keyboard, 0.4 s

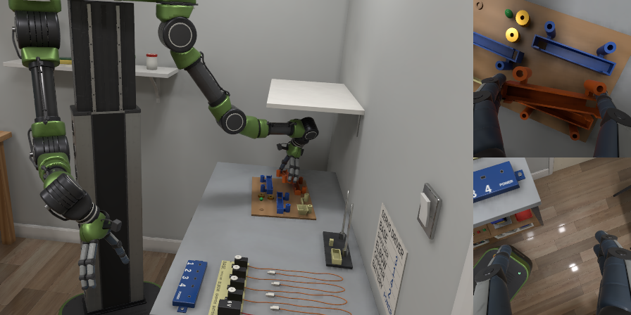R -294 651 944, 29 93 -22, -37 -11 -92, 126, tips 0 -75 146, 12 74 147, -12 74 147. L 253 684 1758, -24 95 -19, -23 14 96, 126, tips 0 77 144, 12 -77 144, -12 -81 143. Base. Camera 1556, 2 33 94, 100 -5 0

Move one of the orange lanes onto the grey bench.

L> d25 r33 s77 k20 q30 l17 x2
